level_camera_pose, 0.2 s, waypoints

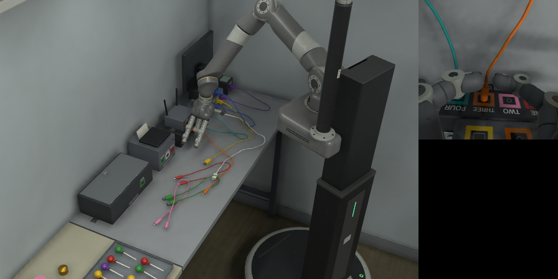R -21 1475 2055, -9 99 4, -40 0 -92, 10, tips 0 -18 157, 30 125 157, 0 15 160, -30 125 157. Base. Camera 1523, 1 60 80, 100 -1 0
R495869764491599504460500408010t500500500i500500500m500500500r500500500 B500500500

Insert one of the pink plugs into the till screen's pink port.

R495864759490599504464500407019t500495501m500506500
